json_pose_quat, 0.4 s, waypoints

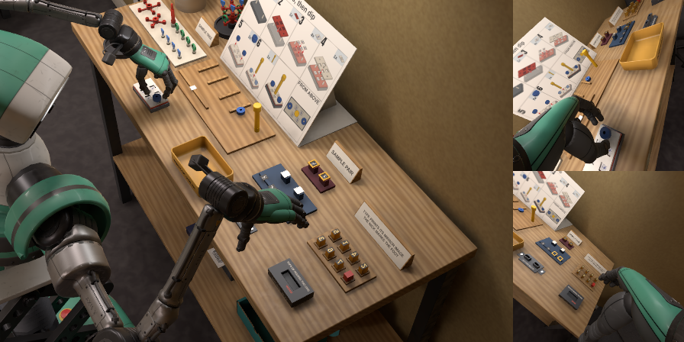R 365 -471 262, 0 0 -100, 100 0 0, 96, tips 15 -12 123, 21 106 124, 4 106 125, -13 107 122, -28 104 102. L 512 190 55, -2 1 -100, -71 70 2, 35, tips 15 -22 124, 23 -71 125, 6 -72 125, -10 -40 66, -21 -39 59. Base. Camera -129 -1064 1292, 41 52 -75, 79 -61 1
{"right": {"position": [0.365, -0.471, 0.262], "rotation": [0.000, -0.707, -0.707, 0.000], "gripper": 0.096, "thumb": [0.015, -0.012, 0.123], "index": [0.021, 0.106, 0.124], "middle": [0.004, 0.106, 0.125], "ring": [-0.013, 0.107, 0.122], "little": [-0.028, 0.104, 0.102]}, "left": {"position": [0.512, 0.190, 0.055], "rotation": [0.006, 0.387, -0.922, -0.010], "gripper": 0.035, "thumb": [0.015, -0.022, 0.124], "index": [0.023, -0.071, 0.125], "middle": [0.006, -0.072, 0.125], "ring": [-0.010, -0.040, 0.066], "little": [-0.021, -0.039, 0.059]}, "base": [0.000, 0.000, 0.000]}

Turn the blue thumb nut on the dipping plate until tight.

{"right": {"position": [0.365, -0.472, 0.262]}, "left": {"position": [0.513, 0.188, 0.055], "rotation": [0.002, 0.679, -0.734, -0.009], "little": [-0.021, -0.039, 0.060]}}
